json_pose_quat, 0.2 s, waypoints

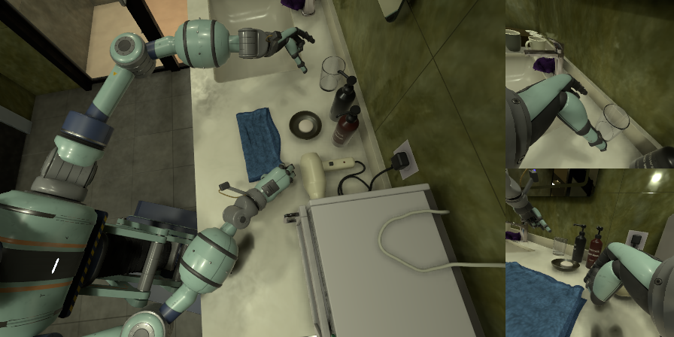R 587 385 49, 14 65 -74, 70 47 54, 0, tips 21 44 80, 18 48 124, 6 44 75, -10 40 66. L 606 742 128, 75 -6 -66, -7 -100 1, 72, tips 15 12 123, 15 -105 123, 7 -44 74, -10 -40 66. Camera 626 138 774, -17 29 -94, 97 21 -11
{"right": {"position": [0.587, 0.385, 0.049], "rotation": [0.075, -0.380, -0.853, -0.350], "gripper": 0.000, "thumb": [0.021, 0.044, 0.080], "index": [0.018, 0.048, 0.124], "middle": [0.006, 0.044, 0.075], "ring": [-0.010, 0.040, 0.066]}, "left": {"position": [0.606, 0.742, 0.128], "rotation": [0.017, 0.912, -0.031, 0.409], "gripper": 0.072, "thumb": [0.015, 0.012, 0.123], "index": [0.015, -0.105, 0.123], "middle": [0.007, -0.044, 0.074], "ring": [-0.010, -0.040, 0.066]}}

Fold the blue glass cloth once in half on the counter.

{"right": {"position": [0.592, 0.391, 0.035], "rotation": [0.074, -0.380, -0.851, -0.354], "index": [0.017, 0.048, 0.124], "middle": [0.006, 0.044, 0.074], "ring": [-0.010, 0.040, 0.067]}, "left": {"position": [0.607, 0.742, 0.128], "thumb": [0.015, 0.012, 0.122], "index": [0.015, -0.106, 0.123], "middle": [0.007, -0.043, 0.074]}}
